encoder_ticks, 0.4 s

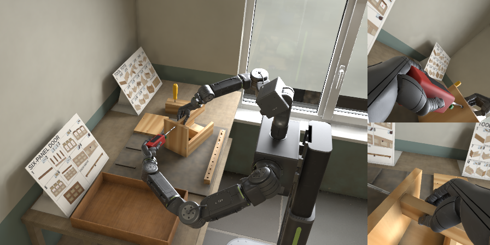R joints 120 71 -123 113 79 -44 76, 539 -263 996, 6 50 -87, 95 -29 -10, 12, tips 12 26 105, 18 50 105, 4 51 105, -11 51 102, -24 49 91. L joints 55 24 -57 73 136 -32 11, 607 -46 1012, -29 -96 0, -96 29 1, 35, tips 17 -15 104, 15 -64 105, 2 -61 105, -11 -59 101, -23 -59 92. Torso joints 681. Base. Camera 100 1255 2134, 22 -78 -58, -96 -28 2
3419,2852,644,3335,2945,1548,2913,12,12,26,105,18,50,105,4,51,105,-11,51,102,-24,49,91,2679,2319,1403,2881,3592,1682,2173,35,17,-15,104,15,-64,105,2,-61,105,-11,-59,101,-23,-59,92,681,0,0,2048

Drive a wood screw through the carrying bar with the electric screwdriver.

3417,2846,645,3335,2946,1550,2926,1,23,70,77,16,29,95,4,41,101,-11,45,101,-22,44,90,2675,2311,1406,2885,3593,1684,2166,20,19,-63,78,17,-37,96,4,-43,99,-10,-53,100,-23,-59,92,681,0,0,2048
